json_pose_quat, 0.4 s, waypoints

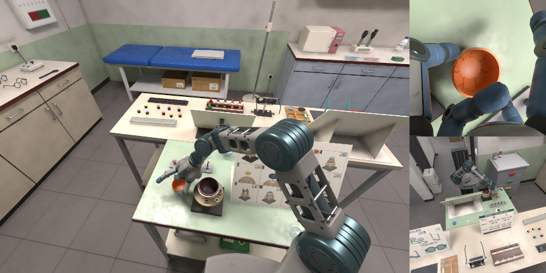R 409 355 50, -14 43 -89, 95 30 0, 72, tips 0 -44 158, 93 0 158, 0 47 158, 24 0 99. Base. Camera 21 177 733, 71 12 -69, 17 -99 0
{"arm": {"position": [0.409, 0.355, 0.050], "rotation": [0.188, -0.575, -0.784, -0.139], "gripper": 0.072, "thumb": [0.000, -0.044, 0.158], "index": [0.093, 0.000, 0.158], "middle": [0.000, 0.047, 0.158], "ring": [0.024, 0.000, 0.099]}, "base": [0.000, 0.000, 0.000]}

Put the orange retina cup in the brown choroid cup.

{"arm": {"gripper": 0.052, "thumb": [0.000, -0.043, 0.157], "middle": [0.000, 0.032, 0.156], "ring": [0.024, 0.000, 0.100]}}
